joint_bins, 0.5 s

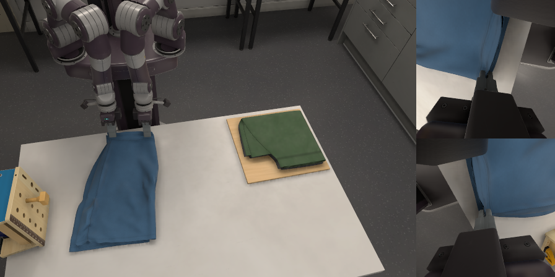R joints -35 27 49 117 21 -26 -71, 287 -73 45, 25 -2 -97, 97 -7 25, 4. L joints -33 18 62 106 21 -21 -82, 301 65 42, 26 -2 -96, -96 8 -26, 4. Torso joints 723. Base. Camera 1155 111 1139, -58 14 -80, 17 98 5

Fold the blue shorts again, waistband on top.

126 98 101 164 154 145 102 0 127 105 93 169 157 148 100 0 128 128 128 128
